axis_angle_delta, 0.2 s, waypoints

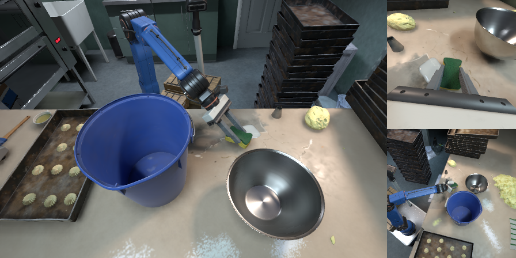R 599 615 41, 13 74 -66, 98 -17 0, 45. Camera 1078 652 637, -57 -29 -76, -39 92 -6

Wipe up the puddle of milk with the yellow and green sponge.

position: 0.0 -0.1 0.1; gripper: 4.4
